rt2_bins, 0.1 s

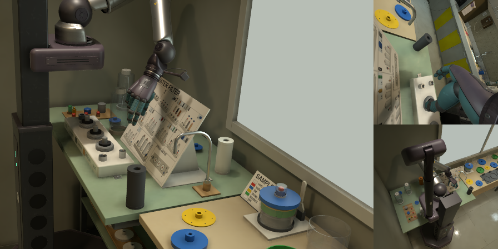R 209 -263 194, -16 22 -96, -71 -70 -5, 71, tips 15 5 125, 23 92 126, 7 91 125, -10 40 65, -21 39 59. Base. Camera -364 -1664 744, 45 82 -35, 89 -45 8

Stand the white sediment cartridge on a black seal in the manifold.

0 142 118 140 127 124 141 63 128 128 128 128 128 128 128 128 128 128 129 128 128 129 128 128 128 128
